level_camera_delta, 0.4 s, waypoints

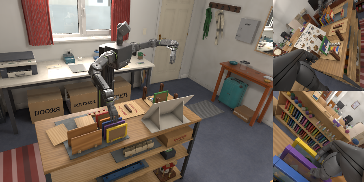R -83 917 1183, 0 100 0, 54 0 -84, 22, tips 12 22 104, 17 57 105, 3 56 105, -11 57 102, -23 58 92. L 443 738 2058, 0 100 0, 18 0 98, 81, tips 13 10 103, 18 -89 104, 3 -90 105, -11 -90 102, -24 -88 86. Base. Camera 1079, 4 48 87, 100 -9 0

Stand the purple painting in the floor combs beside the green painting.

R503517498500500499501t500500500m500500500l500500500 L500500500500500500500
